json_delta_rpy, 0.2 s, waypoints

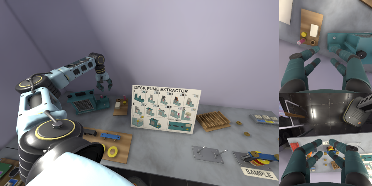R 433 -497 323, 0 0 -100, -41 91 0, 15, tips 19 -16 131, 19 16 131, -19 16 131, -19 -15 131. L 414 575 184, 0 -1 -100, -78 63 0, 28, tips 18 22 131, 19 -22 131, -19 -21 131, -19 22 131. Base. Head 36 42. Camera 121 50 626, 60 44 -67, 59 -81 0

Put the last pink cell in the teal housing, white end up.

{"right": {"position": {"x": -0.2, "y": 0.2, "z": 0.2}, "rotation": {"roll": 0.1, "pitch": 0.0, "yaw": 0.0}, "thumb": {"thumb_x": 0.0, "thumb_y": 0.3, "thumb_z": 0.1}, "index": {"index_x": 0.0, "index_y": 0.7, "index_z": 0.0}, "middle": {"middle_x": 0.0, "middle_y": -0.1, "middle_z": 0.1}, "ring": {"ring_x": 0.0, "ring_y": -0.9, "ring_z": 0.1}}, "left": {"position": {"x": 9.1, "y": -20.9, "z": 2.3}, "rotation": {"roll": 0.5, "pitch": 0.3, "yaw": 28.0}, "thumb": {"thumb_x": 0.0, "thumb_y": 0.6, "thumb_z": 0.0}, "index": {"index_x": 0.0, "index_y": 0.1, "index_z": 0.0}, "middle": {"middle_x": 0.0, "middle_y": 0.4, "middle_z": 0.0}, "ring": {"ring_x": 0.0, "ring_y": -0.8, "ring_z": 0.0}}, "base": {"forward": 0.1, "left": 0.0, "turn_left": 0.0}}
